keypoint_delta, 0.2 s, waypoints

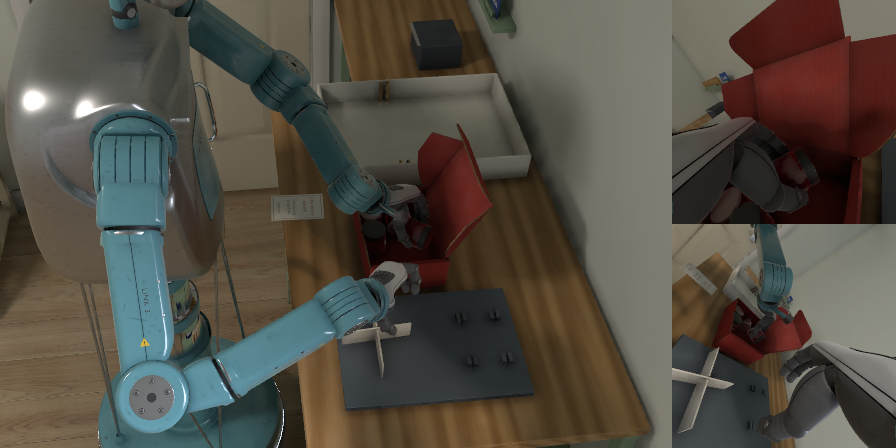R 117 1055 799, 36 93 11, 38 -25 89, 64, tips 15 7 124, 21 86 126, 4 86 125. L 171 1171 1080, 34 93 -11, -51 8 -86, 46, tips 15 -12 124, 21 -73 125, 4 -74 125. Base. Camera 2049, 1 73 68, 100 -1 0

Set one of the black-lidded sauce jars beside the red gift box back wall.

R499498507498501495501499503t500500500i500501500m500500500 L493467508507492494498499465t501482498i500512497m500506498 B500500500
